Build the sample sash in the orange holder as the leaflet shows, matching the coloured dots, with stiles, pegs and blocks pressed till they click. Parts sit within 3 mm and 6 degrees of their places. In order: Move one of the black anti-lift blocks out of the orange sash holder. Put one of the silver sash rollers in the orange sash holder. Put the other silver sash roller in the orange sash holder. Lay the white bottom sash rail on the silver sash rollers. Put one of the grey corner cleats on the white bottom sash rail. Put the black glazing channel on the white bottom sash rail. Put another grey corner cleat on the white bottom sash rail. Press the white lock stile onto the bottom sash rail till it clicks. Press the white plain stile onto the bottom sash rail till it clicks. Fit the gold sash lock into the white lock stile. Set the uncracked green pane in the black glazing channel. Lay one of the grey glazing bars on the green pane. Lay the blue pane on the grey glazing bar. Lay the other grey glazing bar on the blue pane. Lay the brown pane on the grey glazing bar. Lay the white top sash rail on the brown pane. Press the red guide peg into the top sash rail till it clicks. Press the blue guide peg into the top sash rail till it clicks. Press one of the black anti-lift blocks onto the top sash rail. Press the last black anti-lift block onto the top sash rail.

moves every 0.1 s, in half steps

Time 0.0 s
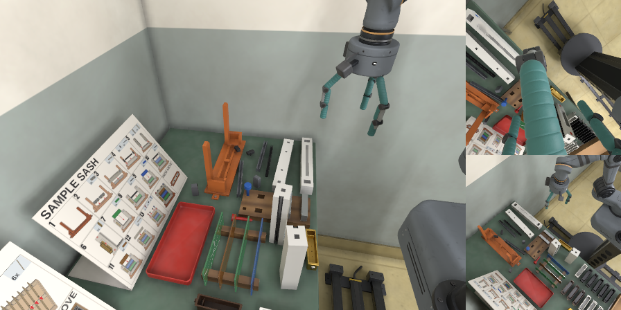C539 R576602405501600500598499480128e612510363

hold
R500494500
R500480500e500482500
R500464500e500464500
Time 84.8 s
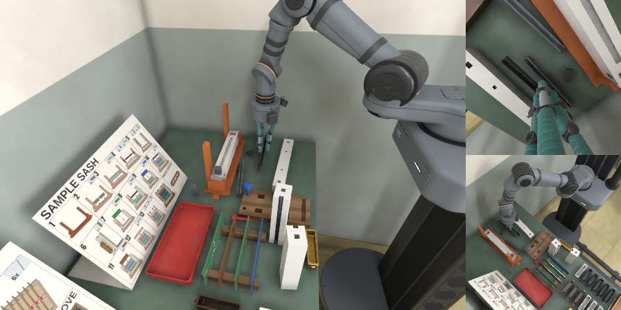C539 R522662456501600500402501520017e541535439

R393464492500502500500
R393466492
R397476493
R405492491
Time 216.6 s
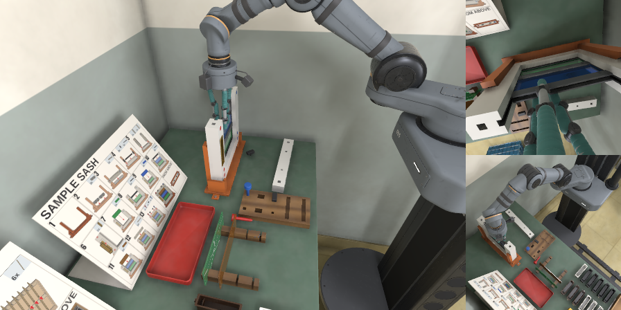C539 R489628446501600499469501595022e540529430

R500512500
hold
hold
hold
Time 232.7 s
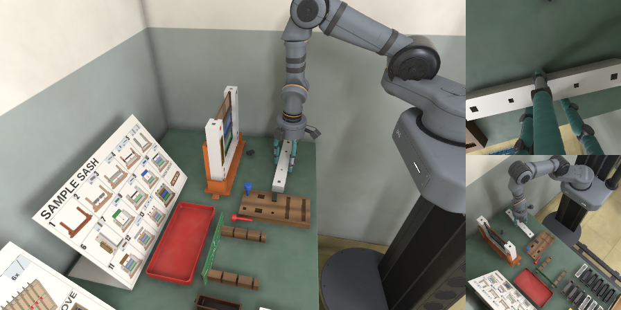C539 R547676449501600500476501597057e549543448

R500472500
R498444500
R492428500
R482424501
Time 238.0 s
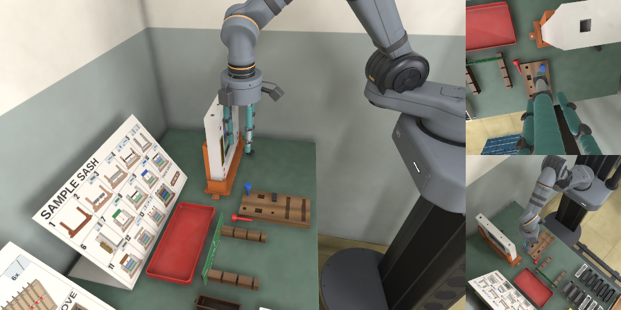C539 R504622407502600501463500593050e551513408

R472596454
R472598455498496500500
R470598456500496500500
R470596454500496502500e449572470
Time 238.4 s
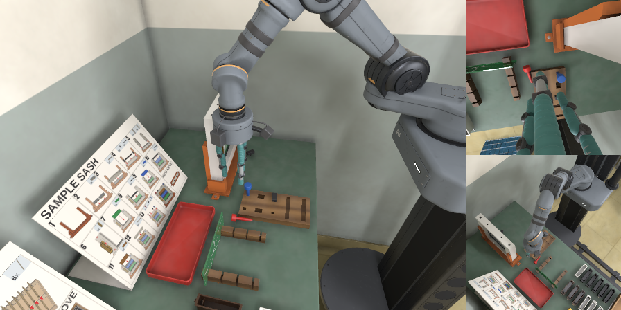C539 R498643397503600501460500591050e537526400

R473592457499496502500e454572472
R477576467499496502500e463560474
R481556476
R488530486
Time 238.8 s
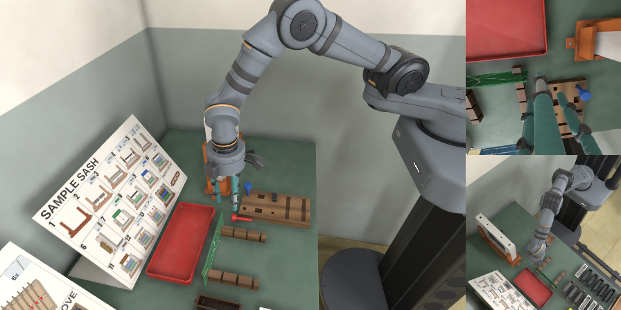C539 R494659389503600501457500590050e529539394

hold
hold
hold
R498528500
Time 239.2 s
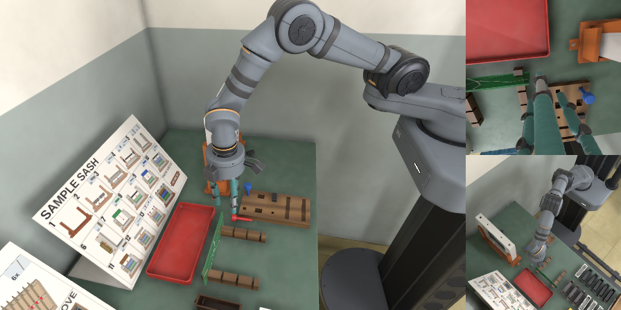C539 R493660388502600501457500590050e529540394

R498556500
R500564500
R500556500
R500548500499498502500
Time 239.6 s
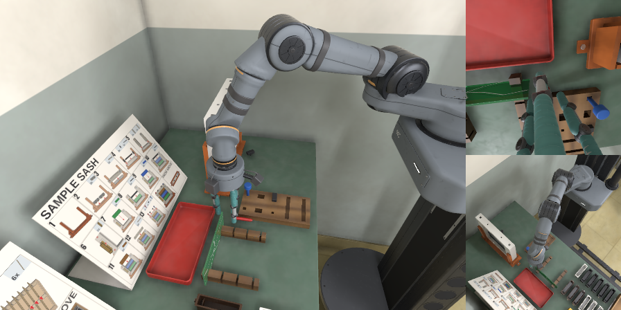C539 R493672388502600501457500590050e525549393

R498538500
R500522502
R500508500
hold
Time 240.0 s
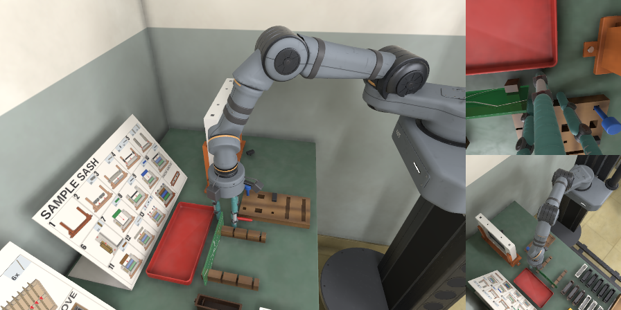C539 R493678389501600500457501590050e523553394

R500498500500500500460
R500500500500500500460
R500500500500500500460
R500500500500500500460
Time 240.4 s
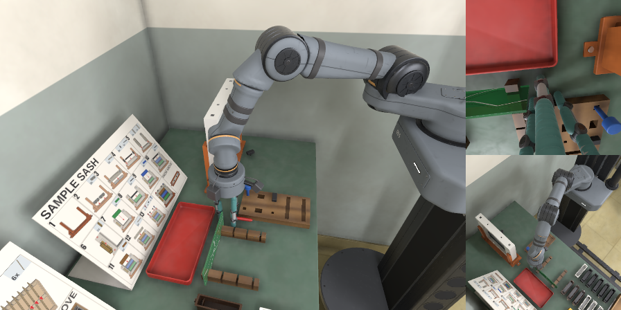C539 R493678388501600500457501590034e523553393

R500500500500500500466
hold
hold
hold
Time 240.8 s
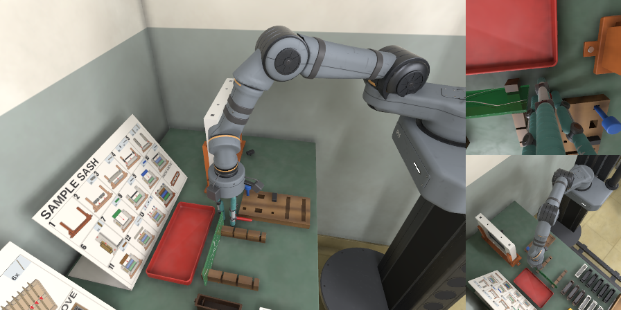C539 R493678388501600500457501590028e523553394

hold
hold
R500470500
R500442500
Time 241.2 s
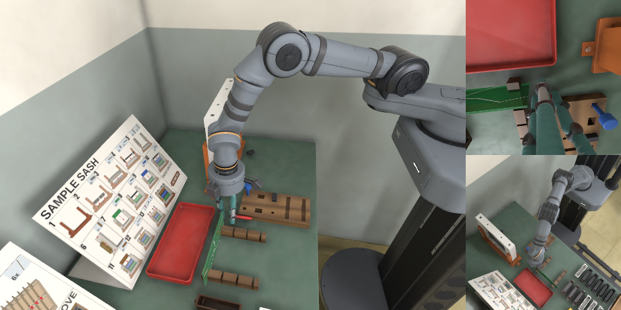C539 R493674388501600500457500590027e524551394

R502426500
R502426501502502500500
R497430505506508509500
R494434510511514518500
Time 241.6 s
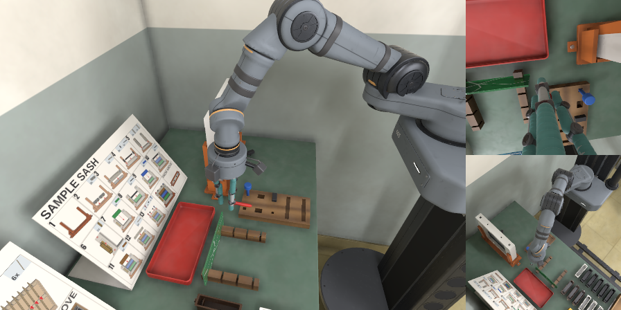C539 R493658389496600503460496592027e530538394

R493436514515518525500
R492438517515518527500
R491438515515520527500
R491436515515520527500
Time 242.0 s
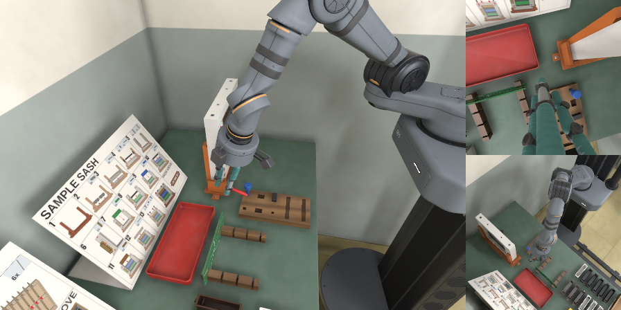C539 R491645392477596515475480595027e540526392

R491434515516520529500e564478500
R492434517514522530500e560482501
R494432518512522530500
R494432516514520530500
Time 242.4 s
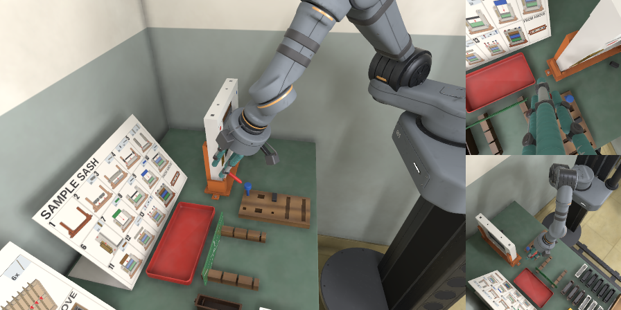C539 R489630396460587529496467594027e553521392

R494430516516520529500
R494430518516522529500
R495428520516522529500
R494426518518522529500
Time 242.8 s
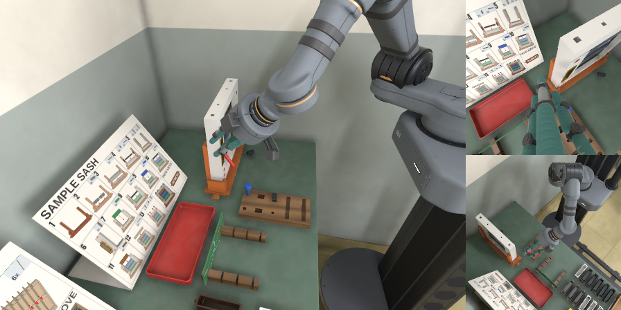C539 R488614400448573544518458589027e561518390

R497426519519522526500
R497424519520522524500
R497424519520524524500
R497426521522524523500
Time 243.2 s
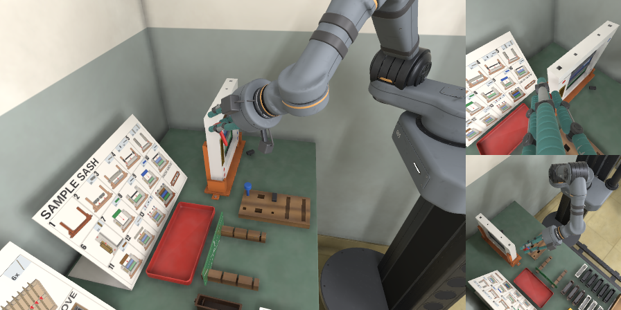C539 R487597404444556562540452578027e563517386

R496430524524524523500
R495436530524524523500
R492454543524522523500
R489474556526520522500
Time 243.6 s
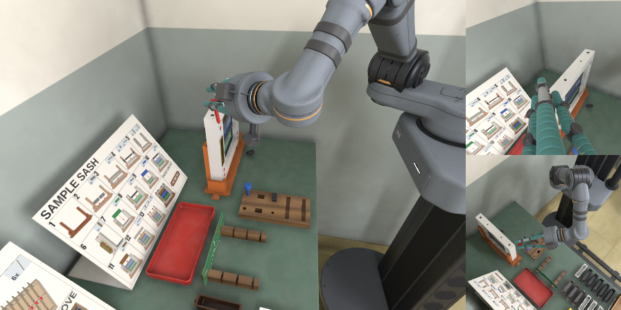C539 R485585412448534578560449562027e559519382

R488490565526520520500
R487500563523518519500
R489514548518512514500
R495522530510508508500
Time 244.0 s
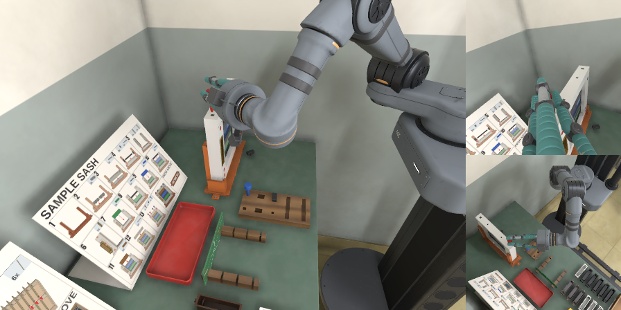C539 R483586423454516587572449547027e550528380

R500516515505504503500
hold
R500502500
hold
hold
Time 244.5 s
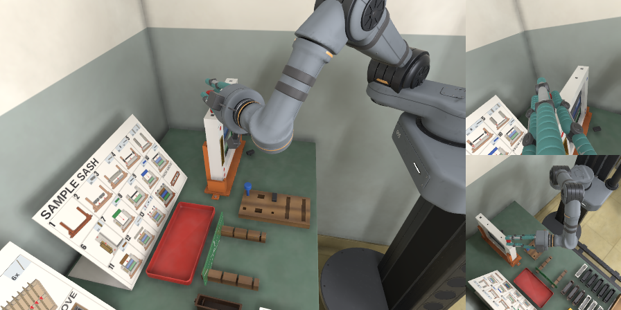C539 R483587424455515588573449546027e548531380

R500506500
R500510500
R500512500
R500514500
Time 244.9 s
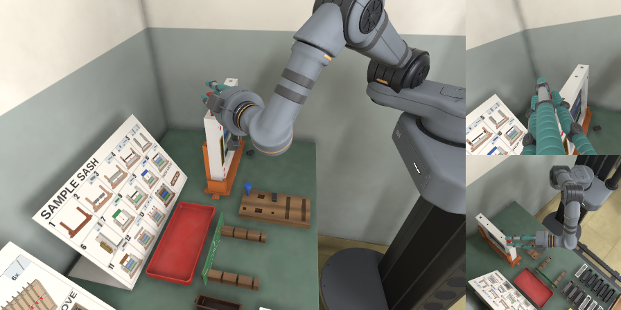C539 R483589424455515588573449546027e547532379

R500514500
R500512500
hold
hold
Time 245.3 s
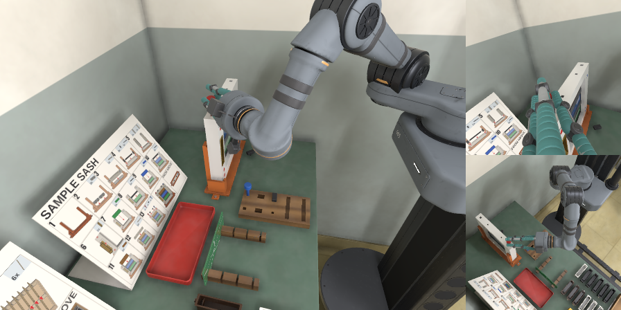C539 R483592424455515588573449546027e546533379

hold
R500514500
R500528500
R502524500
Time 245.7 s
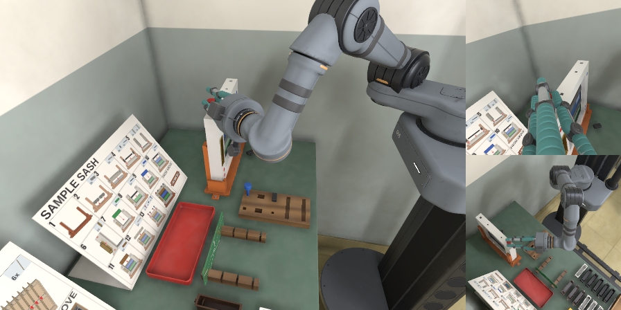C539 R483594424455515588573449546027e545535378

R502514500
R502510500
R500510500
R500510500
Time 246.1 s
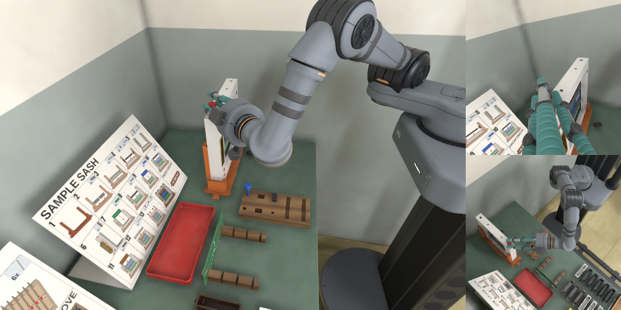C539 R483597424455514588573449546027e545537377

hold
hold
R498518500
R498530500
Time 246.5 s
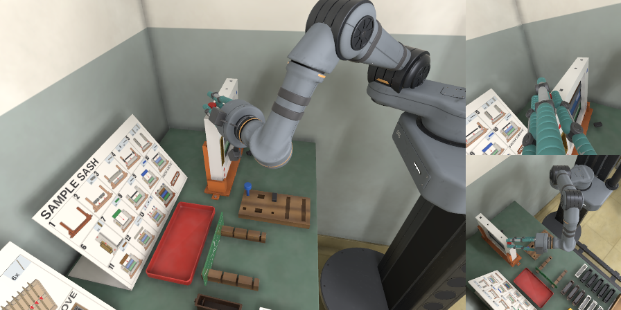C539 R483597424455514588573450546027e544538377

R498536500
R498532500
R498526500
R498524500
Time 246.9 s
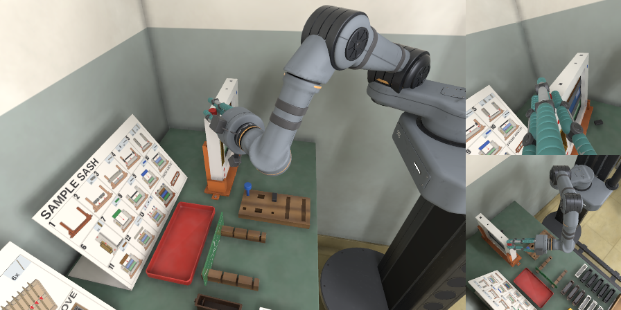C539 R483602424455513588573450545027e543541376

R498524500
R498524499
R498530500
R496534501497498495500
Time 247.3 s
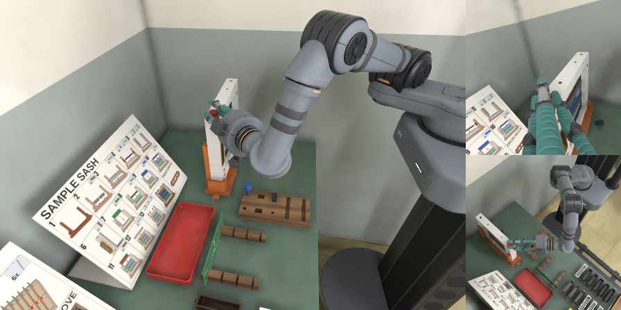C539 R484603424455512588574450545027e542543375

R494504500500500498500
R492506502500500498500
hold
hold
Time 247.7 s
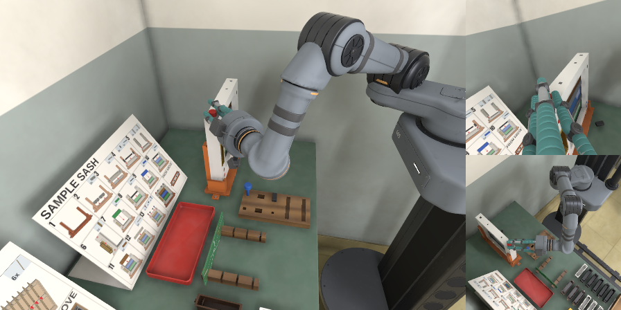C539 R483603424455511589574450544027e542544375

R496506499498498500500
R496506499498500500515
hold
hold
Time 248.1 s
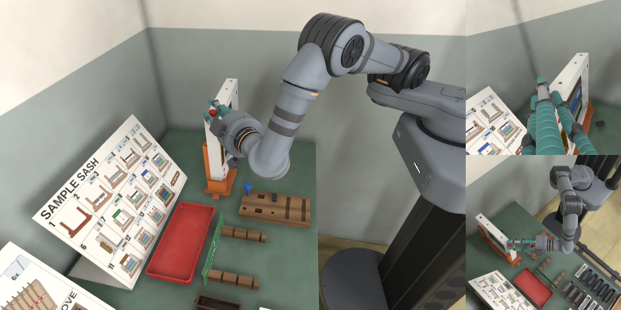C539 R483603424455511589575450544034e541544375

hold
hold
hold
R496504499
R496500499
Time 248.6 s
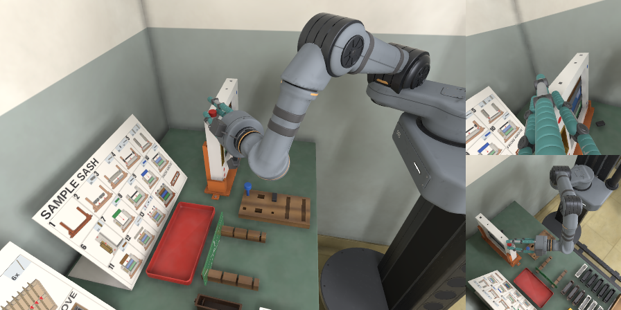C539 R483603424455511589575450544040e541544375

R496496499
hold
hold
hold
hold
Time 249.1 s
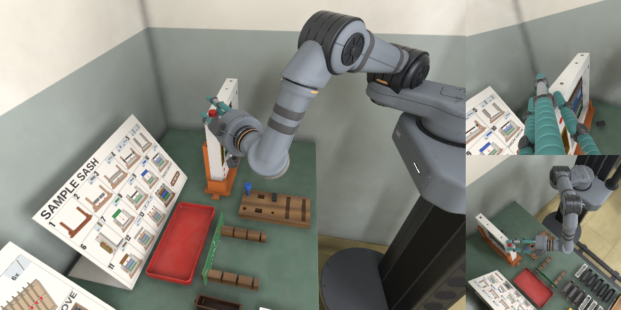C539 R483602424455511588574450545042e542543375

R513496476
R526492454
R534494438498498499500
R535508442495500497500
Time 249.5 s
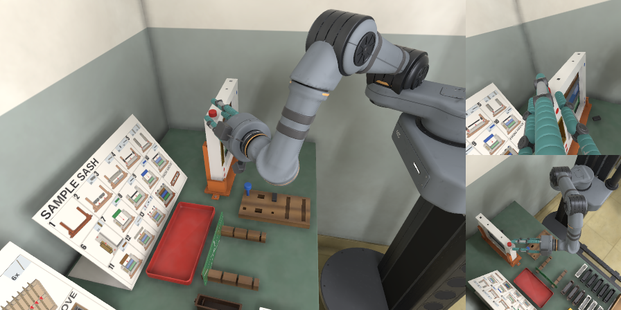C539 R487601416454512588574450545043e545541370

R535544460490500494500
R535580477485500491508
R538596486481500490500
R538600486479500489500
